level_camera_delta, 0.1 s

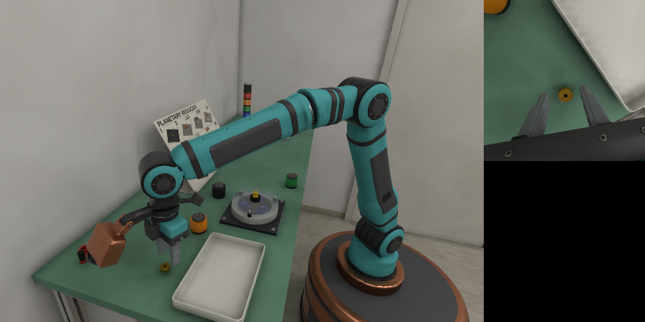R -164 491 490, 0 100 0, 75 0 -66, 44. Camera 537, 1 42 91, 100 -4 0

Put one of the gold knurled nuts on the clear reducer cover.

R491508491501500500500
